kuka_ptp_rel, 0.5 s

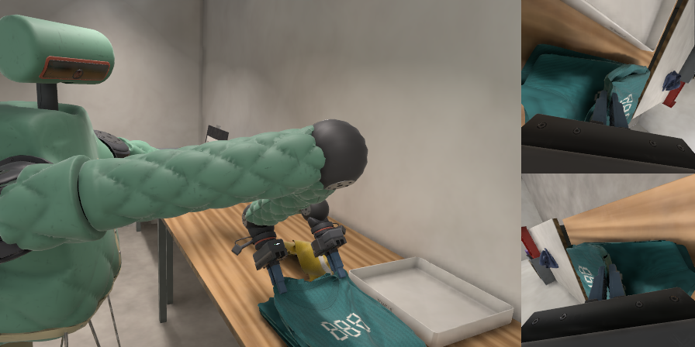R joints 104 0 -119 111 87 -100 82, 583 85 113, 29 -61 -74, -32 67 -67, 6. L joints 65 57 -75 112 84 -48 -105, 766 172 113, 29 -60 -74, 32 -67 67, 7. Torso joints 651. Base. Camera 444 -841 644, 8 97 -23, 100 -7 5

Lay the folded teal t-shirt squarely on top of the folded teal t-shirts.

R: PTP_REL {A1 -1.42, A2 -2.31, A3 -0.56, A4 -1.74, A5 -0.03, A6 -0.68, A7 1.32}
R: GRIP(5.6)
L: PTP_REL {A1 -1.96, A2 1.72, A3 0.22, A4 0.25, A5 0.82, A6 2.27, A7 -2.48}
L: GRIP(5.2)
